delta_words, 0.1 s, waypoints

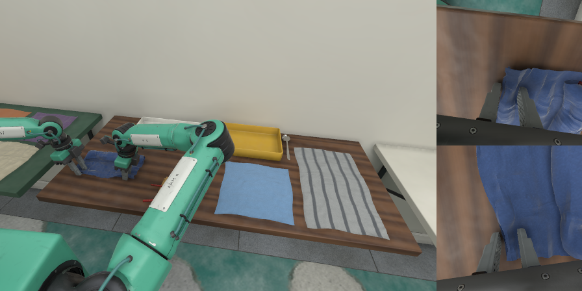R -352 684 658, -21 98 2, 9 0 100, 24. L -548 684 677, 21 98 -5, 21 0 98, 25. Base. Camera 698, 2 62 78, 100 -4 0

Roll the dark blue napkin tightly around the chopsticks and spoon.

R right 1 down 2 away 3 tipaway 0 close 9 L right 1 down 2 away 3 cw 1 close 10 B500501500
